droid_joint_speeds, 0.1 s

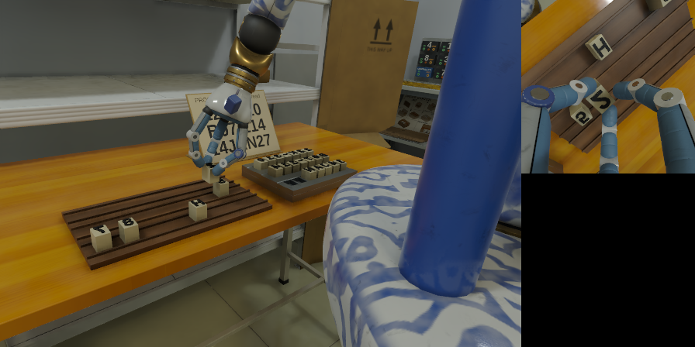R joints -43 36 -2 112 45 37 -59, 326 371 98, -22 34 -91, 47 86 21, 24, tips 0 -23 146, 12 8 143, -19 13 146. Torso joints 519. Base. Camera -266 293 315, 93 -3 -37, -2 -100 5

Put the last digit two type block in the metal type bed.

[0.44, -0.04, -0.12, 0.08, -0.08, 0.19, -0.44, 0.94, 0.000, 0.000, 0.000, 0.000, 0.000, 0.000, 0.000, 0.000, 0.000, -0.006, 0.000, 0.000, 0.00]
